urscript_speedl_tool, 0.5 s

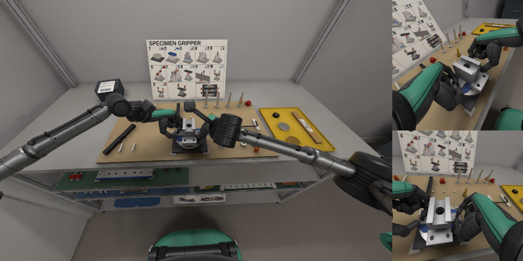R 20 385 332, -42 89 18, 39 0 92, 4, tips 18 33 106, 18 58 108, 6 45 63, -10 43 56, -22 42 51. L -68 384 327, 39 89 -23, -52 1 -86, 3, tips 20 -33 107, 19 -58 108, 7 -44 64, -10 -42 57, -22 -42 51. Base. Head -3 40. Camera 455, 1 75 67, 100 -1 0

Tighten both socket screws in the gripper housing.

speedl(in_tool([-0.001, 0.000, 0.002, 0.23, 0.00, -0.45]), a=5) # right
rq_move(236) # right
set_thumb([0.000, 0.000, 0.000]) # right
set_index([0.000, 0.003, 0.000]) # right
set_middle([0.000, 0.000, 0.000]) # right
set_ring([0.000, 0.000, 0.000]) # right
set_little([0.000, 0.000, 0.000]) # right
speedl(in_tool([0.000, 0.000, 0.000, 0.00, 0.00, 0.00]), a=5) # left
rq_move(240) # left
set_thumb([-0.003, 0.000, 0.000]) # left
set_index([-0.001, -0.002, 0.000]) # left
set_middle([0.000, 0.001, 0.011]) # left
set_ring([0.000, 0.002, 0.009]) # left
set_little([0.000, 0.003, 0.006]) # left
set_base([0.000, 0.000, 0.000])
set_head([0.00, 0.00])
